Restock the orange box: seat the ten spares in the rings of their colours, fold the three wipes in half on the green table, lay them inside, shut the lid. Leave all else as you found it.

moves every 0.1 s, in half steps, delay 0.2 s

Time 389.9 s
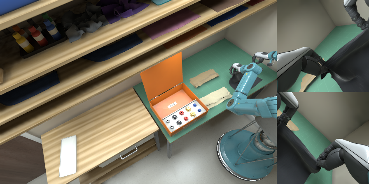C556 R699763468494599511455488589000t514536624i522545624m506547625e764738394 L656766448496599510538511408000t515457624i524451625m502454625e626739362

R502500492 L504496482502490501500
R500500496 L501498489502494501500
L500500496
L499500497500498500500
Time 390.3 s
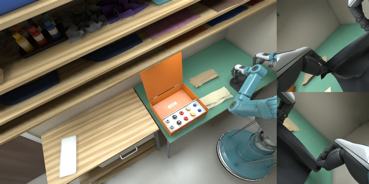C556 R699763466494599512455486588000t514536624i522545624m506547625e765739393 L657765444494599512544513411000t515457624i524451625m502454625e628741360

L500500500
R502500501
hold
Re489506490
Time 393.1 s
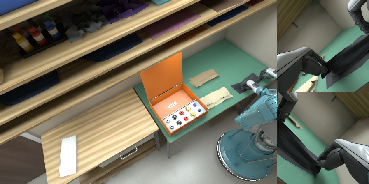C556 R713783448478589541457454578000t514536624i522545624m506547625e778744353 L672783425478589540542546422000t515457624i523451625m503454625e634747342

L501502498
R500500500
hold
hold
R498492504 L498492504
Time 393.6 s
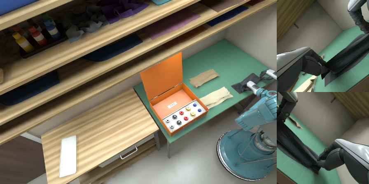C556 R713784448478588542457453577000t514536624i522545624m506547625e778744352 L672784425478588541542547422000t515457624i523451625m503454625e635747341

R496482509 L496482509
R492472516500502500500 L491472513
R490466520 L489466519
R487464522 L487464522e490494520
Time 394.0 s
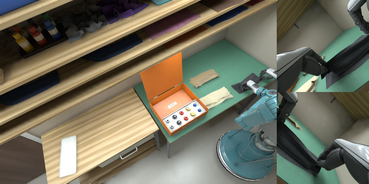C556 R712781449478588542458453577000t514536624i522545624m506547625e778744354 L671781426478588541542547422000t515457624i523451625m503454625e634747342

R486464524 L485464526e489494522
R484466528 L484468528e492494521
R483470530 L483470530e492496521
R482472531 L482472531e492494521
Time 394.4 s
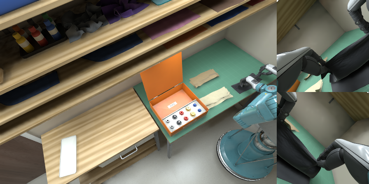C556 R710774454478588542458453578000t514536624i522545624m506547625e777745358 L669774431478588541542547422000t515457624i523451625m503454625e632746345

R481474533 L481474533e493494523
R481476535 L481478533e493492523
R481482535 L481482535503498499500
R480488537501500503500 L480486537504500500500
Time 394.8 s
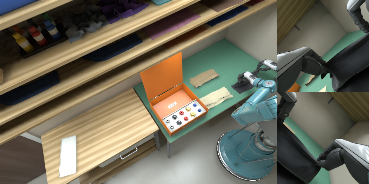C556 R706769460478588542458453578000t514536624i522545624m506547625e774745366 L665769437478588541542547422000t515457624i523451625m503454625e631745350

R478492536505500504500 L479490539505500503500
R477494538507500504500 L477494538505500504500
R481496535507500504500 L481496535507500504500
R489502523513500506500 L488504521513500506500
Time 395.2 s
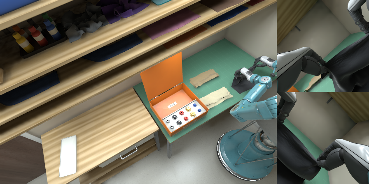C556 R701766468477587543459451577000t514536624i522545624m506547625e769745373 L661766445476587543542549423000t515457624i523451625m503454625e629743354

R497512505518500509500 L498512504518500509500
R507522486520500510500 L508522484520500510500
R515530474519500511500 L513530473520500510500
R519534469517500511500 L518534469520500510500
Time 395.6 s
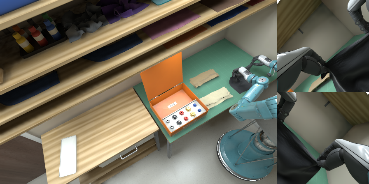C556 R700768471472580553462440570000t514536624i522545624m506547625e766746371 L659768448471580553538560430000t515457624i523451625m503454625e629743354

R518534469518500509500 L518534469518500509500e509506487
R518532469518500509500 L518534469515500510500
R518532469516500508500 L517532470515500510500
R518532469516500508500 L519530467516500508500
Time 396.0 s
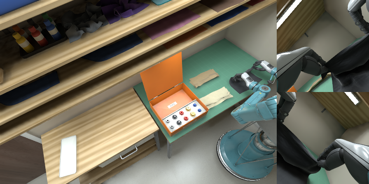C556 R703774465466570563467429562000t514536624i522545624m506547625e765748360 L662775442466570562534571438000t515457624i523451625m503454625e631745351

R518532469516500508500 L519530467514500507500
R519530467513500509500 L519530467514500507500
R519528467512500508500 L518528469514500507500
R517524470513500506500 L517524470512500508500
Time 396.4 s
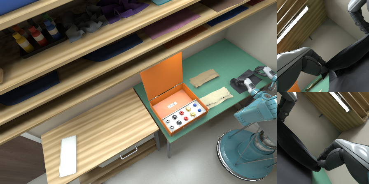C556 R706780460463562569470421554000t514536624i522544624m506547625e763748354 L666780437463562569530578445000t515458624i523451625m503454625e635746348

R514522476511500505500 L514520476508500506500
R511516483507500504500 L511516481505500503500
R508512488505502503500 L507512486505500503500
R504506493
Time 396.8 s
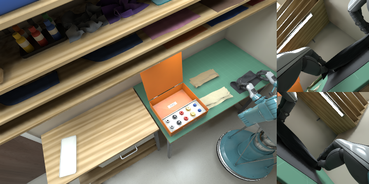C556 R710784454460554574474416547000t514536624i522544623m506547625e762748350 L669784431460554574526584452000t515458624i523451625m503454625e641746347

R500502496500500500500 L501502498
R500500500 L500500500
hold
hold
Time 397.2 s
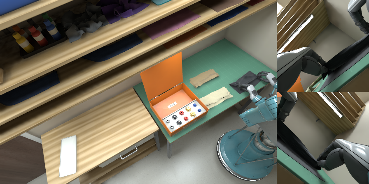C556 R710785453460553575475415547000t514536624i522544623m506547625e762747349 L670785430460553575525585453000t515458624i523451625m503454625e642746346

R501500498 Lt503477490i496515493m502506496
Rt502515494i499497498m499499497 L501500498t502487494i497507496m502500498
R501500498t501500498i500513502m499512500 L502500496t501504499i499492500m501488500
R501498498t501490500i500519502m499518500 Lt501516500i500484500m501481500
R502498496t502487502i500521501m499518501 L502498496t501518501i499482500m501482500
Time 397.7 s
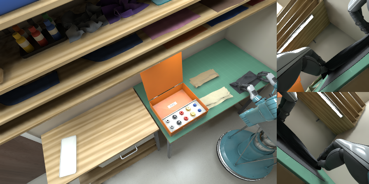C556 R710785452460553575475415547000t514538624i522546624m505549625e762747349 L670785429460553575525585453000t514457624i522449625m503452625e642746346

R502500496500498500500i499513500m499510500 Li499488500
Rt500496500 L502500496t500505500i500496500m500496500
R501500498
Lt500499500
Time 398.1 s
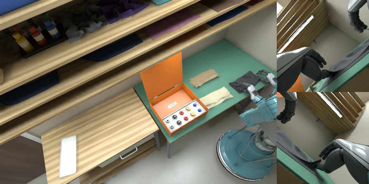C556 R711785452460553575475415547025t515527625i522567625m504567625e762747348 L670785429460553575525585453026t515473624i521432625m504433625e642746346

hold
Ri500499500
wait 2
R504500495 L504498495498502499500
R506498492496500498500 L507498490496504498500
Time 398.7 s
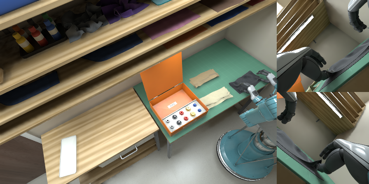C556 R711785452459553574475415546026t515526624i521567625m504568625e763747348 L670785428460553575525585453026t515474624i521432625m504432625e642746346

R509498487493500496500 L507498486493506496500
R509496482489500495500 L508496484489506495500
R509494482486500493500 L509492482484508492500
R510490485482500491500 L508490484480508490500
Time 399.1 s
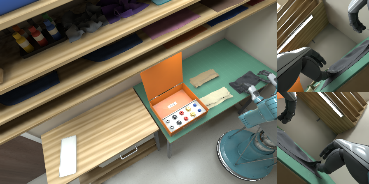C556 R713785449461557572473418550026t515526624i521567625m504568625e766746345 L672785426464558573526582448026t515474624i521432625m504432625e639747343

R509488487482500491500 L506488487481508493500
R505488489484500492500 L504490491483506494500
R504492493487500494500 L504492493487504494500
R503494495491500496500 L503492495493504496500
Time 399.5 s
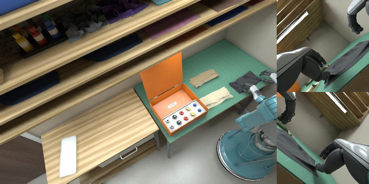C556 R714783446464567565468426559026t515526624i521567625m504568625e770745342 L673783423470568567527573438026t515474624i521432625m504432625e634748340

R502496496495500497500 L501496498496502498500
hold
hold
R499492502495500496500t500496500i500504500m500504500 L499492502495500497500t500503500i500497500m500497500
